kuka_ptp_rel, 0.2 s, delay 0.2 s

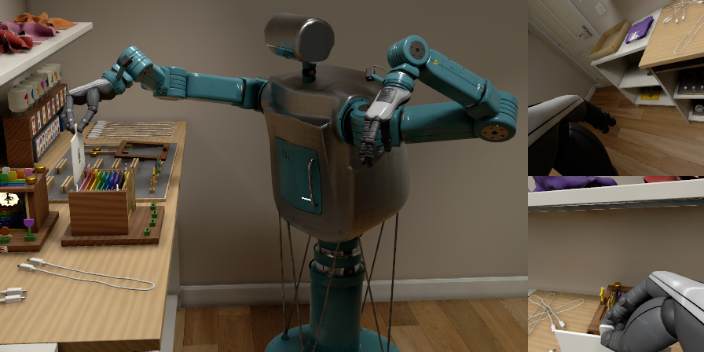R joints 114 14 -75 65 50 -69 104, 763 -45 257, 44 54 -72, 80 -59 5, 0, tips 14 39 123, 24 52 126, 6 53 125. L joints 92 123 -33 130 103 -91 39, 297 469 246, 0 0 -100, -91 -42 0, 96, tips 15 12 123, 21 -106 124, 4 -106 125. Torso joints 179. Base. Camera 1285 1536 638, -53 -80 -30, -84 55 1

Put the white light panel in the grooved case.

R: PTP_REL {A1 -0.53, A2 0.91, A3 -0.82, A4 2.01, A5 -0.95, A6 0.22, A7 2.73}
L: PTP_REL {A1 -0.04, A2 -0.03, A3 0.18, A4 -0.04, A5 0.07, A6 -0.09, A7 0.02}
